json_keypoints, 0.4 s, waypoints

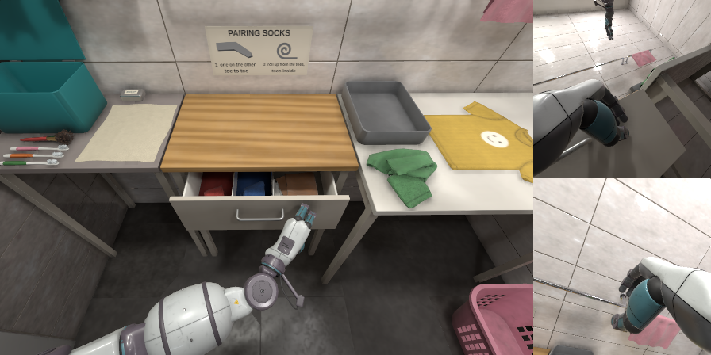R 837 -451 1426, 52 10 -85, 85 -16 50, 52, tips 22 22 153, 30 94 155, 6 94 154. L 555 -123 749, 75 -41 -51, -44 26 -86, 10, tips 21 -43 153, 30 -73 155, 6 -73 154. Base. Head 0 52. Camera 204 0 1404, 62 0 -79, 0 -100 0
{"right": {"points": [774.2, -463.5, 1527.6, 806.3, -445.2, 1407.8, 867.4, -457.1, 1444.1], "thumb": [21.6, 21.7, 153.1], "index": [29.9, 94.2, 154.8], "middle": [5.9, 94.1, 154.3]}, "left": {"points": [464.5, -73.3, 810.6, 548.3, -118.8, 736.2, 561.4, -126.7, 761.8], "thumb": [21.1, -42.8, 153.3], "index": [29.7, -73.3, 154.7], "middle": [6.0, -72.8, 154.3]}, "base": [0.0, 0.0, 0.000], "head": [0.001, 0.906]}

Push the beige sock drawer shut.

{"right": {"points": [774.8, -463.4, 1527.3, 806.6, -445.1, 1407.4, 868.2, -457.0, 1443.9], "thumb": [21.8, 21.2, 153.1], "index": [29.9, 94.3, 154.7], "middle": [6.0, 94.1, 154.3]}, "left": {"points": [482.7, -72.8, 800.2, 571.0, -118.8, 731.5, 583.5, -125.6, 759.0], "thumb": [20.9, -42.4, 152.7], "index": [29.6, -73.3, 154.2], "middle": [5.8, -74.4, 155.2]}, "base": [-0.1, 0.0, 0.000]}
